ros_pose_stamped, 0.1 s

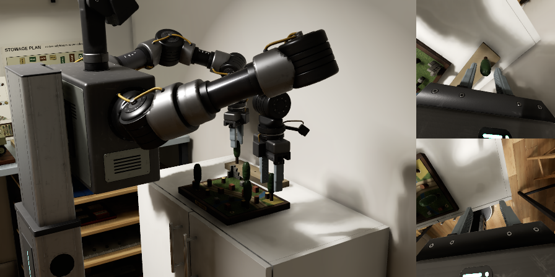R 384 -299 971, 0 -1 -100, -13 -99 1, 60. L 640 246 901, 0 0 -100, 87 49 0, 40. Base. Camera -431 -1379 1481, 49 83 -28, 86 -51 -3
right_pose: {position: {x: 0.3838, y: -0.2994, z: 0.9710}, orientation: {x: 0.998, y: -0.066, z: -0.001, w: 0.003}}
right_gripper: {position: 0.0600}
left_pose: {position: {x: 0.6398, y: 0.2463, z: 0.9007}, orientation: {x: -0.506, y: -0.863, z: 0.000, w: 0.001}}
left_gripper: {position: 0.0397}
base: {forward: 0.0000, left: 0.0000, turn_left: 0.000}

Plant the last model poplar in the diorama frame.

right_pose: {position: {x: 0.3838, y: -0.2996, z: 0.9710}, orientation: {x: 0.998, y: -0.066, z: -0.001, w: 0.003}}
left_pose: {position: {x: 0.6400, y: 0.2462, z: 0.8775}, orientation: {x: -0.506, y: -0.863, z: -0.001, w: 0.000}}
base: {forward: 0.0001, left: 0.0000, turn_left: 0.000}
